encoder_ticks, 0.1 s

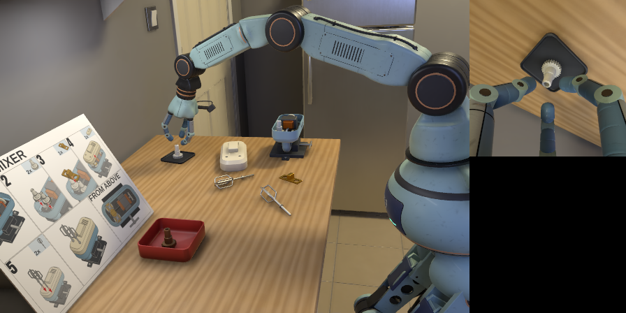R joints 27 58 49 5 48 -108, 660 -340 75, 28 -14 -95, 20 98 -8, 33, tips 0 -24 146, 21 12 147, -21 12 147. Torso joints 272. Base. Camera 328 1018 550, 10 -92 -37, -99 -8 -7
2352,2709,2601,2103,2593,821,33,0,-24,146,21,12,147,-21,12,147,272,0,0,2048

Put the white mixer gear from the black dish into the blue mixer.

2349,2741,2569,2101,2591,825,26,0,-19,146,16,9,147,-16,9,147,272,0,0,2048
